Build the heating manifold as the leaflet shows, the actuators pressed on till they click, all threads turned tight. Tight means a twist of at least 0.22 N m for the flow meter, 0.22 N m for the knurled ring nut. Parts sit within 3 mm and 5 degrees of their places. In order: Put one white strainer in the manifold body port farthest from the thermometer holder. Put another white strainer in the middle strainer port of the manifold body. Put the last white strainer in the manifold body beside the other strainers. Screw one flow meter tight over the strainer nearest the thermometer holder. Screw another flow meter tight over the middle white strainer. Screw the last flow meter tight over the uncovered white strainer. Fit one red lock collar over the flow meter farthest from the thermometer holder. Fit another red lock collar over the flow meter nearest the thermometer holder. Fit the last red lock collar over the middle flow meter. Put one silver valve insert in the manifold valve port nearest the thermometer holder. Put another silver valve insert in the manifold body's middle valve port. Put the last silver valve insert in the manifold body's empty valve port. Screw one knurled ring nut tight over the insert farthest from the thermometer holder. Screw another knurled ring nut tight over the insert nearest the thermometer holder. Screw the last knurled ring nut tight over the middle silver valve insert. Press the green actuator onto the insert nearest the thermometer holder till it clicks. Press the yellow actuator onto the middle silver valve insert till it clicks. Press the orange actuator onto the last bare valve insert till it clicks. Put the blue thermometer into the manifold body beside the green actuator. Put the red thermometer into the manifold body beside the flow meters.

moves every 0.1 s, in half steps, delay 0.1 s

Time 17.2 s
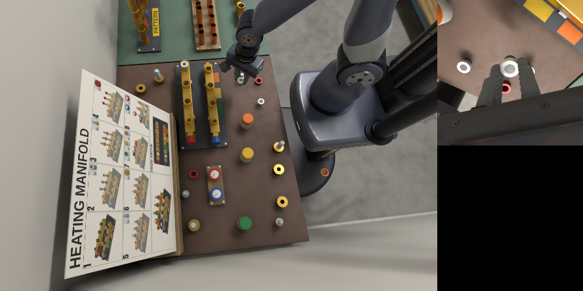C572 R517676369500600500417500555023e564548361

R383462488
R379470486
R381474486
R393482489
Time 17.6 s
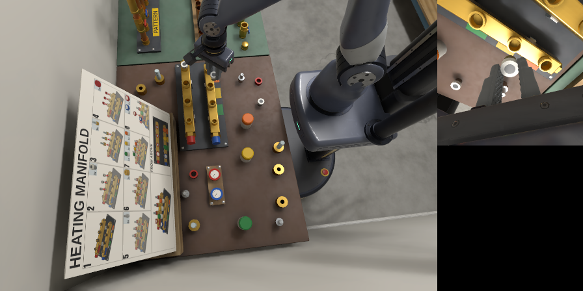C572 R492667365501600500417501555023e552553359

R413492490
R442502493
R468510498
R488508501
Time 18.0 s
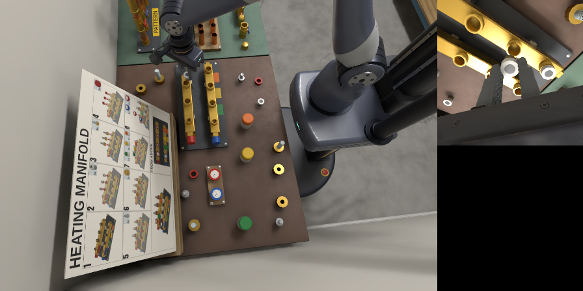C572 R475666363501600500417501555023e543560359

hold
hold
hold
hold
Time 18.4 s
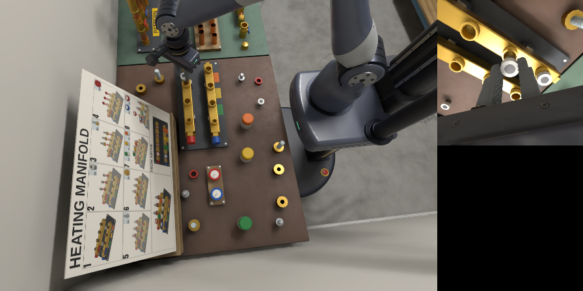C572 R474667363501600500417501555023e543560359

hold
R504498500
R504498500502500500500
hold
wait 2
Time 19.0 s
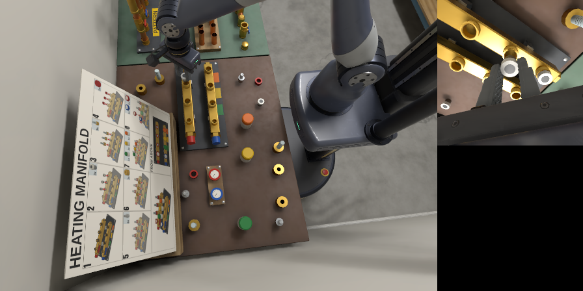C572 R475667363501600500417500555023e543560359

R502514502
R502530502
R502532502
R502524500
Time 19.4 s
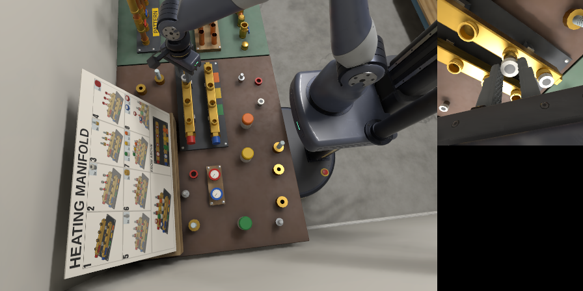C572 R475671364501600500417500555023e541561359

R502522500
R502524500
R502512500
R502504500498500502500
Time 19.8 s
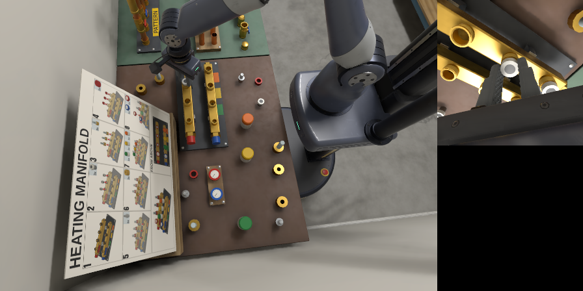C572 R475676364501600501417500555023e539563359

hold
hold
R502504500500500500512
hold
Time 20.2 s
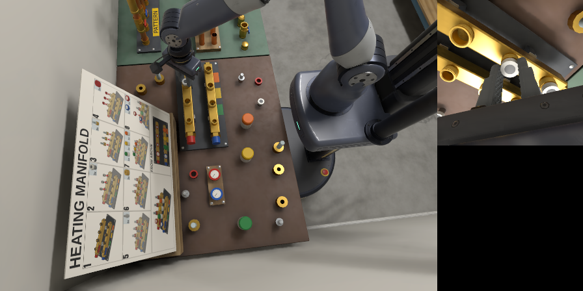C572 R475676364500600500417500555023e539563359

hold
R500498502500500500500
hold
R502498500
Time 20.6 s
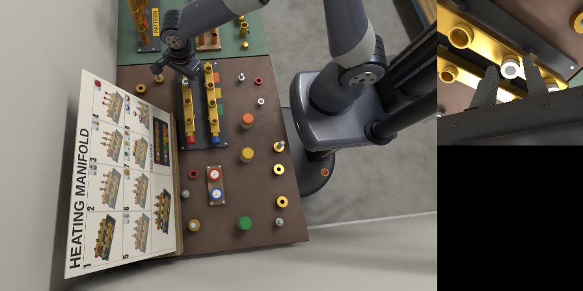C572 R475676364500600500417500555035e539563359

hold
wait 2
R502482502
R508466502
R536462498500508500500
